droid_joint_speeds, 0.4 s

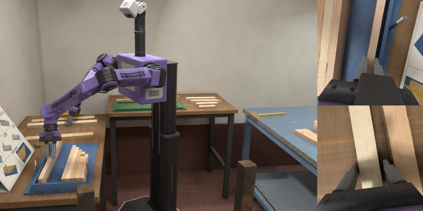R joints 47 91 95 123 28 56 55, 396 -406 838, 36 -10 -93, -27 -96 0, 66. L joints 98 14 46 67 77 76 -81, 613 193 879, 12 30 -95, 94 -35 0, 17. Torso joints 817. Base. Camera 814 1661 1530, -45 -85 -27, -88 47 1

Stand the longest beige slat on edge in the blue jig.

[0.00, 0.00, 0.00, -0.01, 0.01, -0.02, 0.00, 0.56, 0.00, -0.01, 0.00, 0.00, 0.00, 0.01, 0.00, 0.66, 0.000, 0.000, 0.000, 0.000]
